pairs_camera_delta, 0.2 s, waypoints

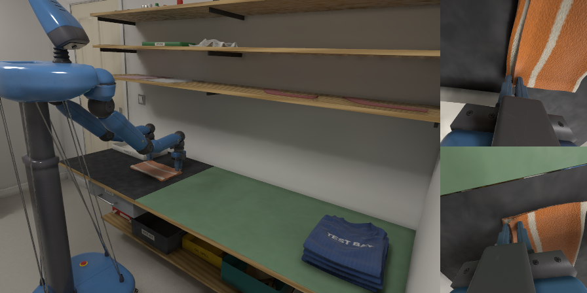R -280 150 1915, -6 96 27, -61 17 -78, 17. L -514 87 2084, -7 96 27, -61 17 -77, 12. Base. Camera 758, 4 -95 -30

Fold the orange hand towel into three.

R: position x=+3 y=-2 z=+3 rotation rx=-0.4 ry=-0.1 rz=+0.2 grip=+15 | L: position x=+3 y=-2 z=+4 rotation rx=-0.5 ry=-0.1 rz=+0.2 grip=+21
